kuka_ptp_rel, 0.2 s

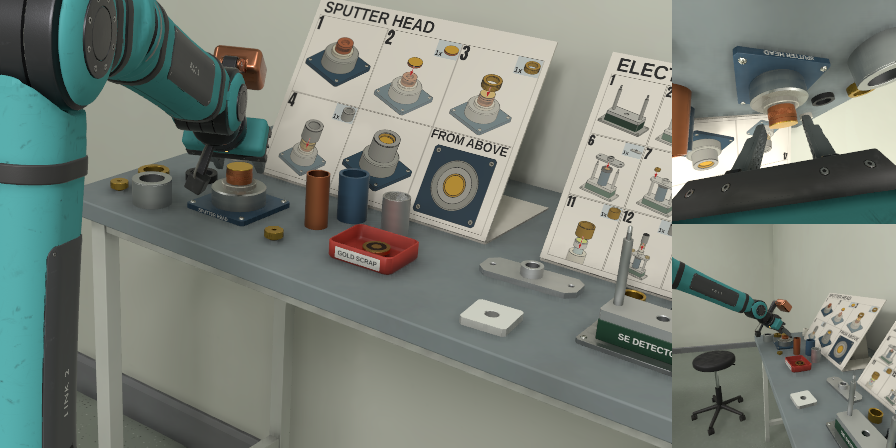R joints -37 5 111 1 13 -1, 692 468 71, 62 46 -63, -60 80 0, 50. Camera -289 -718 600, 66 66 -37, 72 -69 5

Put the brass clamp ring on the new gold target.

PTP_REL {A1 -0.36, A2 0.40, A3 -3.72, A4 -0.09, A5 8.13, A6 4.19}
